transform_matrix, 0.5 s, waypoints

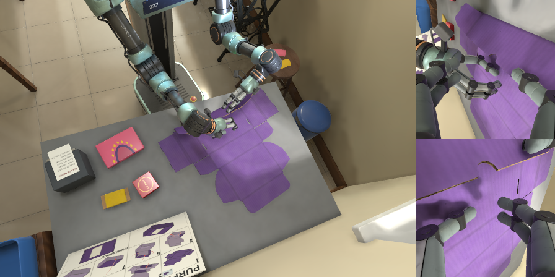R 595 -15 29, 13 63 -76, 8 76 65, 28, tips 0 -21 143, 12 24 146, -12 24 146. L 532 25 90, 17 -81 -57, -14 55 -82, 71, tips 0 45 145, 12 -43 147, -12 -43 147. Base. Camera 789 -351 895, -22 26 -94, 54 84 11
right matrix: -0.988 0.076 0.134 0.595 0.144 0.760 0.634 -0.015 -0.054 0.646 -0.762 0.029; gripper: 0.028; thumb: 0.000 -0.021 0.143; index: 0.012 0.024 0.146; middle: -0.012 0.024 0.146
left matrix: -0.975 -0.141 0.173 0.532 -0.222 0.550 -0.805 0.025 0.018 -0.823 -0.567 0.090; gripper: 0.071; thumb: 0.000 0.045 0.145; index: 0.012 -0.043 0.147; middle: -0.012 -0.043 0.147
base: 0.000 0.000 0.000

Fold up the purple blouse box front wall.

right matrix: -0.989 0.105 0.102 0.591 0.146 0.759 0.635 -0.013 -0.011 0.643 -0.766 0.007; gripper: 0.066; thumb: 0.000 -0.059 0.147
left matrix: -0.975 -0.138 0.176 0.537 -0.224 0.566 -0.794 0.040 0.010 -0.813 -0.582 0.083; gripper: 0.095; thumb: 0.000 0.069 0.142
